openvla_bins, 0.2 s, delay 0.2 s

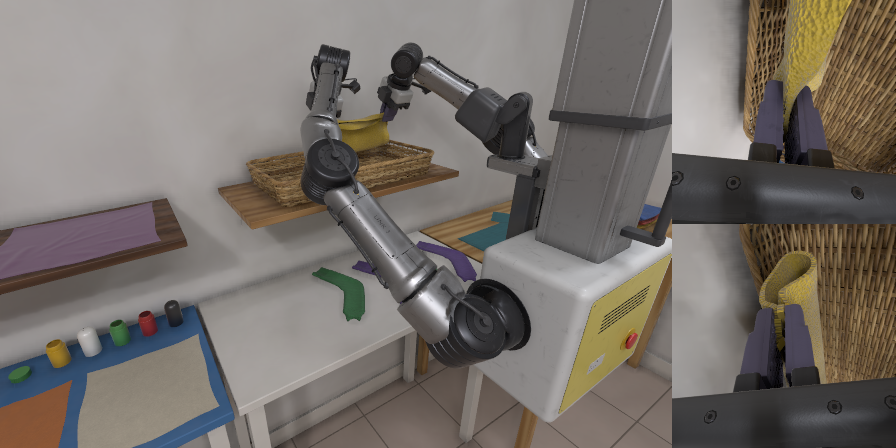R 155 -331 1091, -21 63 75, 47 73 -49, 7. L -44 -276 987, -21 63 75, 47 74 -49, 7. Base. Camera 664, -4 -91 -41

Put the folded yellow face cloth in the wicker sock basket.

130 151 135 111 133 119 15 131 150 134 111 133 119 14 128 128 128
